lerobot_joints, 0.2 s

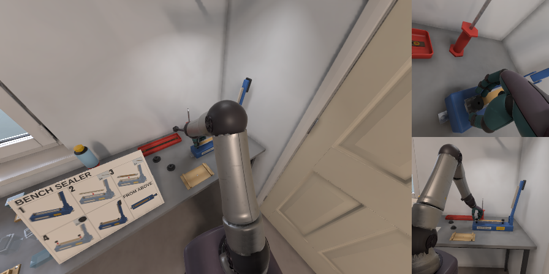R joints 0 37 7 93 -55 31 79, 641 -4 835, -1 -1 -100, 86 -51 0, 39, tips 15 20 124, 23 74 125, 7 74 125, -10 40 66, -22 39 59. Torso joints 569. Base. Camera 22 129 1461, 71 -22 -67, -29 -96 0
{"j1.pos": 0.0, "j2.pos": 36.6, "j3.pos": 6.8, "j4.pos": 93.1, "j5.pos": -54.9, "j6.pos": 30.6, "j7.pos": 78.7, "grip.pos": 41, "thumb_x.pos": 14.9, "thumb_y.pos": 19.6, "thumb_z.pos": 124.2, "index_x.pos": 23.5, "index_y.pos": 73.9, "index_z.pos": 125.3, "middle_x.pos": 6.7, "middle_y.pos": 74.1, "middle_z.pos": 125.2, "ring_x.pos": -9.6, "ring_y.pos": 40.5, "ring_z.pos": 65.8, "little_x.pos": -21.5, "little_y.pos": 39.3, "little_z.pos": 59.3, "t1.pos": 569.2, "forward.pos": 0.0, "left.pos": 0.0, "turn_left.pos": 0.0}

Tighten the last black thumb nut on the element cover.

{"j1.pos": 19.8, "j2.pos": 37.4, "j3.pos": 24.7, "j4.pos": 95.8, "j5.pos": -51.4, "j6.pos": 18.1, "j7.pos": 43.9, "grip.pos": 41, "thumb_x.pos": 15.1, "thumb_y.pos": 19.7, "thumb_z.pos": 124.3, "index_x.pos": 23.5, "index_y.pos": 73.8, "index_z.pos": 125.4, "middle_x.pos": 6.7, "middle_y.pos": 74.2, "middle_z.pos": 125.2, "ring_x.pos": -9.6, "ring_y.pos": 40.6, "ring_z.pos": 65.9, "little_x.pos": -21.1, "little_y.pos": 39.1, "little_z.pos": 59.3, "t1.pos": 569.1, "forward.pos": 0.0, "left.pos": 0.0, "turn_left.pos": 0.0}
